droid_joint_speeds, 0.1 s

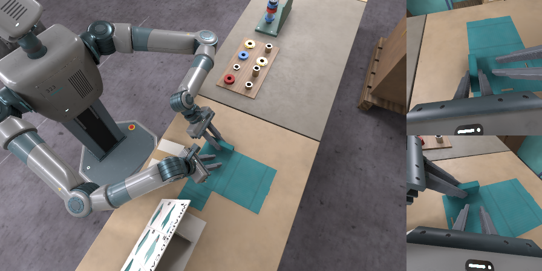R joints 68 6 -58 75 -108 69 -17, 723 170 900, 18 66 -73, 96 -27 0, 31. L joints 78 45 -77 117 -134 90 80, 692 243 900, 61 11 -78, 20 -98 1, 23. Torso joints 614. Base. Camera 962 -133 1855, -33 34 -88, 77 64 -4

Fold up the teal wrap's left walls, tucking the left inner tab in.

[0.21, -0.22, 0.10, -0.51, 0.43, 0.16, -0.73, 0.75, 0.00, 0.01, 0.00, 0.01, 0.00, 0.00, 0.00, 0.84, 0.002, 0.000, 0.000, 0.00]
